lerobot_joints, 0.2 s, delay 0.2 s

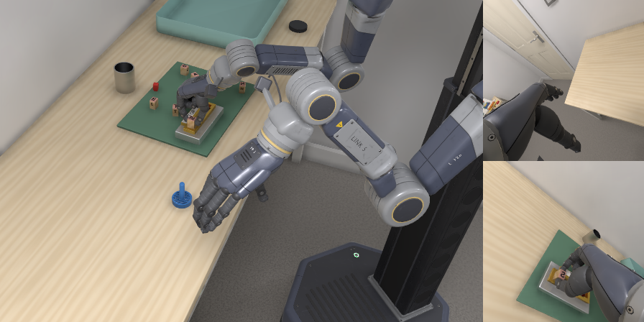R joints 72 14 -68 100 -14 -78 48, 458 -355 64, 1 0 -100, 65 -76 1, 7, tips 15 31 124, 15 61 125, 7 45 63, -10 43 56, -22 42 51. L joints -7 46 -6 90 -3 -100 11, 583 120 271, 0 0 -100, -100 0 0, 96, tips 15 12 123, 21 -106 124, 4 -106 125, -13 -107 122, -28 -104 102. Torso joints 651. Base. Camera 900 698 985, -36 -64 -68, -90 44 7
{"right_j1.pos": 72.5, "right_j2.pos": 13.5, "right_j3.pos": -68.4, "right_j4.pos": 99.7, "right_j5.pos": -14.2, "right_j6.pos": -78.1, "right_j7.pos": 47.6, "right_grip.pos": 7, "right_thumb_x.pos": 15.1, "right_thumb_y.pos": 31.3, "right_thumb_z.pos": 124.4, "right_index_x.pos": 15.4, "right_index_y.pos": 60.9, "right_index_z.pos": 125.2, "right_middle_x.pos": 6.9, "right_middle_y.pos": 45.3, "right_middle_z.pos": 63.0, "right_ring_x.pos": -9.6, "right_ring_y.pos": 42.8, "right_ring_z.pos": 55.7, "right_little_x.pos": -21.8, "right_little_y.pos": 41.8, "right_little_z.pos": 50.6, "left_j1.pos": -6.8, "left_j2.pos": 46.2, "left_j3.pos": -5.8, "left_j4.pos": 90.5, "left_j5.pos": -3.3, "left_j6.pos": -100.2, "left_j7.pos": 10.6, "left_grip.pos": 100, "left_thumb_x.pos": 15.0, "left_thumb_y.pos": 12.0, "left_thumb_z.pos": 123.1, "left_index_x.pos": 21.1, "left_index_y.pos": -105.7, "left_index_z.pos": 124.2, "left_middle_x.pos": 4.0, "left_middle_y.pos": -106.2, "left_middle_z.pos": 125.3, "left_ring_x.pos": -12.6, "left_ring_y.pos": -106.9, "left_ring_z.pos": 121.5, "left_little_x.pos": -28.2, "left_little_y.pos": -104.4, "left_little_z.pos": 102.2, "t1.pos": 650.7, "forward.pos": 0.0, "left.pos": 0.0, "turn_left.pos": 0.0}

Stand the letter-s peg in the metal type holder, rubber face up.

{"right_j1.pos": 73.0, "right_j2.pos": 12.5, "right_j3.pos": -68.5, "right_j4.pos": 98.4, "right_j5.pos": -15.0, "right_j6.pos": -76.2, "right_j7.pos": 47.5, "right_grip.pos": 0, "right_thumb_x.pos": 15.9, "right_thumb_y.pos": 45.5, "right_thumb_z.pos": 120.0, "right_index_x.pos": 17.6, "right_index_y.pos": 47.1, "right_index_z.pos": 121.1, "right_middle_x.pos": 6.9, "right_middle_y.pos": 45.3, "right_middle_z.pos": 63.0, "right_ring_x.pos": -9.7, "right_ring_y.pos": 43.0, "right_ring_z.pos": 55.7, "right_little_x.pos": -21.5, "right_little_y.pos": 41.8, "right_little_z.pos": 50.5, "left_j1.pos": -6.8, "left_j2.pos": 46.2, "left_j3.pos": -5.8, "left_j4.pos": 90.5, "left_j5.pos": -3.3, "left_j6.pos": -100.2, "left_j7.pos": 10.6, "left_grip.pos": 100, "left_thumb_x.pos": 15.0, "left_thumb_y.pos": 12.0, "left_thumb_z.pos": 123.1, "left_index_x.pos": 21.1, "left_index_y.pos": -105.7, "left_index_z.pos": 124.2, "left_middle_x.pos": 4.0, "left_middle_y.pos": -106.2, "left_middle_z.pos": 125.3, "left_ring_x.pos": -12.6, "left_ring_y.pos": -106.9, "left_ring_z.pos": 121.5, "left_little_x.pos": -28.2, "left_little_y.pos": -104.4, "left_little_z.pos": 102.2, "t1.pos": 650.7, "forward.pos": -0.2, "left.pos": 0.1, "turn_left.pos": 0.0}
